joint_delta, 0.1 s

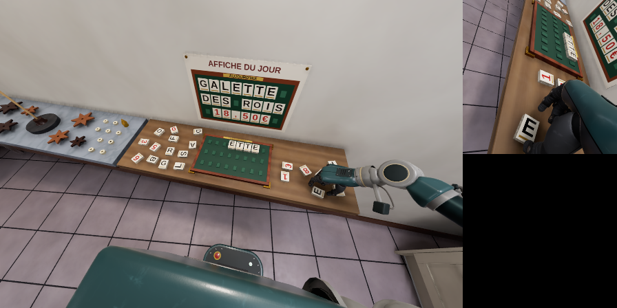R joints 41 82 -63 111 108 -48 -57, 405 -268 917, -1 0 -100, 34 94 0, 32, tips 15 14 125, 15 79 126, 7 44 74, -10 40 66, -21 39 59. Torso joints 756. Base. Camera 121 9 1466, 55 12 -82, 21 -98 0

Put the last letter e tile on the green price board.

R495500499492509492477501t500499500i500501500m500500500r500500499l500501499 B500500500
